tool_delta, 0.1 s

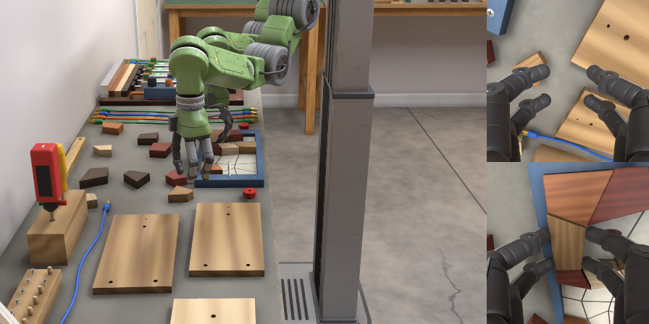R -88 640 1645, -4 100 0, 100 3 -3, 32, tips 19 -24 147, 18 25 146, -18 22 146, -18 -22 146. L -112 588 1304, 0 100 -1, 46 0 -89, 37, tips 19 27 147, 18 -27 147, -18 -27 147, -18 27 147. Base. Camera 679, 0 40 92, 100 0 0

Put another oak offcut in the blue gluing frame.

R500501504500500500485t500506499i500492498m500493498r500505499 L500500500500500500499t500500500i500500500m500501500r500500500 B500500500
